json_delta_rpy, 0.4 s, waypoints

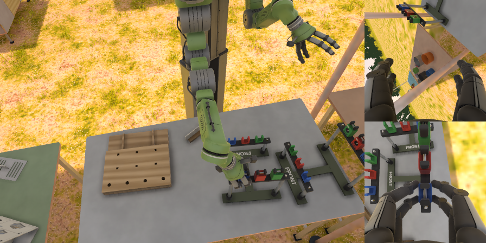R 576 -363 249, 23 37 -90, 85 -53 0, 22, tips 19 -19 147, 18 19 147, -18 19 147, -18 -19 146. L 408 195 412, 73 26 -63, -66 3 -75, 126, tips 18 74 147, 18 -74 147, -18 -74 147, -18 74 147. Base. Camera 784 -699 1139, -51 28 -81, 58 81 -9

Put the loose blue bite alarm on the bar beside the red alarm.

{"right": {"position": {"x": -0.6, "y": 0.4, "z": 1.0}, "grip": 0.31, "thumb": {"thumb_x": 0.0, "thumb_y": -9.9, "thumb_z": -0.2}, "index": {"index_x": 0.0, "index_y": 11.1, "index_z": -0.3}, "middle": {"middle_x": 0.0, "middle_y": 10.2, "middle_z": -0.3}, "ring": {"ring_x": 0.0, "ring_y": -9.4, "ring_z": 0.9}}, "left": {"position": {"x": -1.1, "y": 0.2, "z": 0.3}, "rotation": {"roll": -0.1, "pitch": -0.1, "yaw": 0.0}}, "base": {"forward": 0.1, "left": -0.1, "turn_left": 0.0}}
